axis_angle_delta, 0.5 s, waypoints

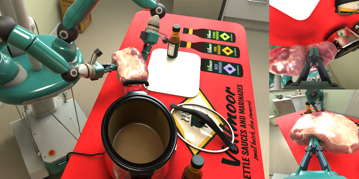R 394 289 172, -9 94 -32, 100 9 -1, 0. L 426 427 182, 34 -52 -78, 91 -4 42, 0. Camera 1233 -159 970, -59 40 -70, 53 85 3

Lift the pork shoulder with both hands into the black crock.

right position: 0.0 1.0 6.3; rotation: 0.97 -0.25 0.02 1.9; gripper: 0.0
left position: -0.2 -1.2 5.6; rotation: -0.92 0.21 -0.33 2.2; gripper: 0.0
